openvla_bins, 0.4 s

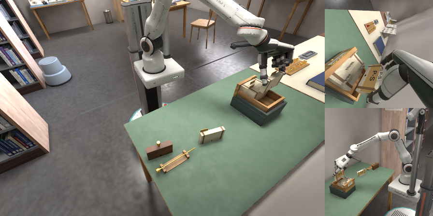R 552 -156 755, 34 90 27, 86 -41 30, 83, tips 22 -5 177, 22 136 178, 9 64 89, -15 61 80, -31 60 72. Base. Camera 1492, -6 -71 -70

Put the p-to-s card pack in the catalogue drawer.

126 148 141 136 136 119 128 128 128 128 128 128 128 128 128 128 128 128 128 128 128 128 128 128 128
